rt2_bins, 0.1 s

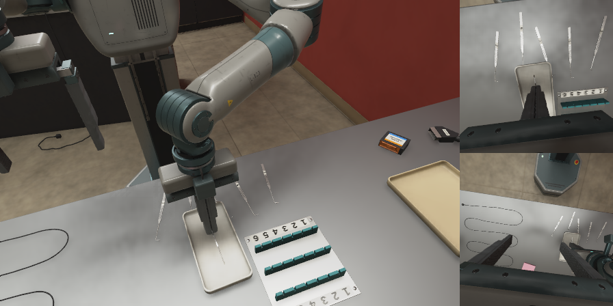R 645 -167 257, 0 0 -100, 0 100 0, 128. L 713 46 36, 9 1 -100, -4 100 1, 1. Camera 1057 7 548, -71 19 -68, 31 95 -6

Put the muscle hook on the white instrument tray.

0 128 128 128 128 128 128 0 128 128 128 128 128 128 255
